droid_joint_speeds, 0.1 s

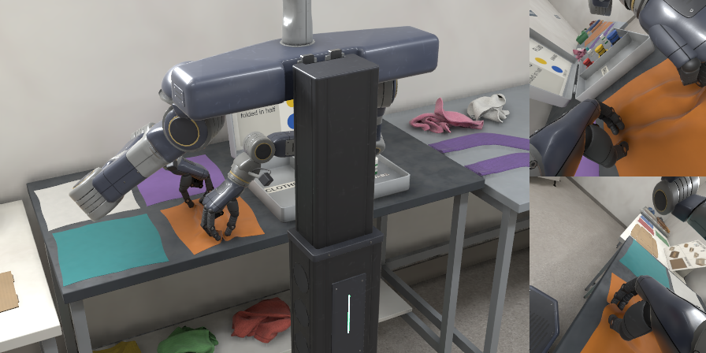R joints 26 42 -102 106 45 -56 -6, 261 101 15, -1 2 -100, 1 100 2, 13, tips 15 33 123, 23 62 125, 6 61 124, -10 43 56, -22 42 50. L joints 48 52 -87 84 84 -68 -62, 445 96 16, 0 0 -100, 1 100 0, 19, tips 16 -27 123, 23 -62 125, 6 -60 124, -10 -42 58, -22 -41 52. Torso joints 635. Base. Camera -1145 628 924, 81 -38 -45, -44 -90 -3

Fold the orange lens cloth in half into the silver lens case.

[0.01, 0.00, -0.01, 0.00, 0.00, 0.00, 0.00, 0.95, 0.000, 0.000, 0.000, 0.000, 0.000, 0.000, 0.000, 0.000, 0.000, 0.000, 0.000, 0.000, 0.000, 0.000, 0.000, -0.08, 0.11, 0.04, 0.07, -0.03, -0.09, 0.19, 0.61, 0.002, -0.039, -0.003, 0.000, 0.046, 0.004, 0.000, 0.047, -0.002, 0.000, 0.002, 0.041, 0.000, 0.013, -0.007, 0.001, 0.000, 0.000, 0.00]
